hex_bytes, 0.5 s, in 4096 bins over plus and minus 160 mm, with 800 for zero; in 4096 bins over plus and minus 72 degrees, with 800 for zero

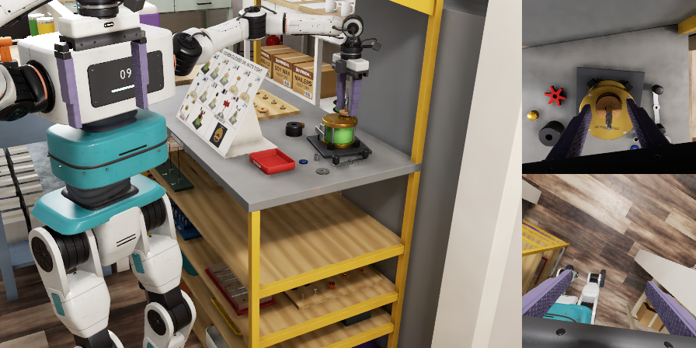R -263 337 977, 0 100 0, -67 0 -75, 128. L 275 599 1762, 0 100 0, 46 0 -89, 61. Base. Camera 727, 0 43 91, 100 -1 0

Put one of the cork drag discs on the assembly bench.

8008008008008008000008017FD807800800800C09800800800
